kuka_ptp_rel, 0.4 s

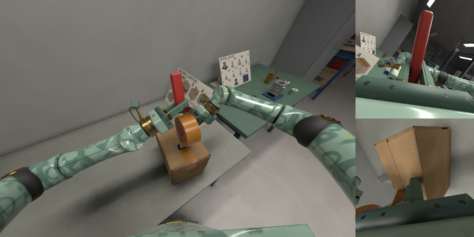R joints 72 34 -77 79 -94 86 -10, 481 -90 212, -23 61 -76, 27 -71 -65, 0. L joints 47 35 -68 118 -75 -16 -22, 446 -39 403, 46 -83 31, -86 -32 40, 22. Torso joints 398. Base. Head -3 46. Camera 125 -4 657, 70 -4 -72, -5 -100 0

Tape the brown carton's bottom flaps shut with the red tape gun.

R: PTP_REL {A1 0.06, A2 0.00, A3 0.01, A4 0.02, A5 0.00, A6 0.04, A7 0.04}
L: PTP_REL {A1 2.47, A2 0.25, A3 0.64, A4 -6.22, A5 -17.24, A6 1.01, A7 24.01}
L: GRIP(0.1)
